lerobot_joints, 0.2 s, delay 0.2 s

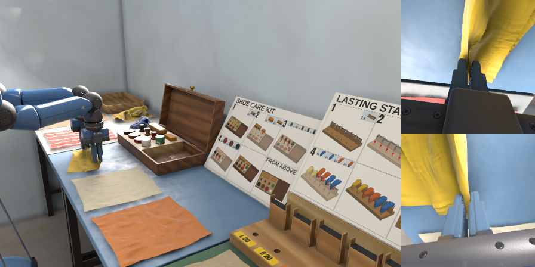R joints -16 11 82 0 -94 110, 488 -97 37, -1 0 -100, 100 -6 -1, 10. L joints -16 13 79 0 -93 -78, 495 95 31, -1 0 -100, -100 6 1, 8. Torso joints 722. Base. Camera 134 -1362 548, 52 79 -31, 83 -55 0
{"right_j1.pos": -16.2, "right_j2.pos": 11.2, "right_j3.pos": 82.3, "right_j4.pos": 0.0, "right_j5.pos": -93.9, "right_j6.pos": 109.7, "right_grip.pos": 10, "left_j1.pos": -16.0, "left_j2.pos": 12.8, "left_j3.pos": 79.1, "left_j4.pos": 0.4, "left_j5.pos": -92.6, "left_j6.pos": -77.6, "left_grip.pos": 9, "t1.pos": 722.3, "forward.pos": 0.0, "left.pos": 0.0, "turn_left.pos": 0.0}

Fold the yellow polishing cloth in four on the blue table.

{"right_j1.pos": -17.6, "right_j2.pos": 7.7, "right_j3.pos": 90.6, "right_j4.pos": 0.0, "right_j5.pos": -98.6, "right_j6.pos": 115.3, "right_grip.pos": 6, "left_j1.pos": -16.0, "left_j2.pos": 10.7, "left_j3.pos": 84.2, "left_j4.pos": 0.4, "left_j5.pos": -95.7, "left_j6.pos": -81.9, "left_grip.pos": 8, "t1.pos": 722.3, "forward.pos": 0.0, "left.pos": 0.0, "turn_left.pos": 0.0}
